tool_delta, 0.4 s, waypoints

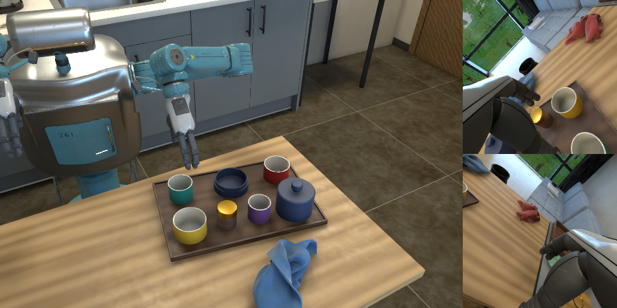R -494 575 781, 0 100 0, 31 0 -95, 96, tips 15 -12 123, 21 106 124, 4 106 125. L -115 634 810, 0 100 0, -43 -1 90, 96, tips 15 11 124, 21 -104 124, 4 -105 125. Base. Camera 823, 1 62 78, 100 -1 0

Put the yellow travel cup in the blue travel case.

R500500500 L534390604500500477500t500500500i500500500m500500500 B500500500
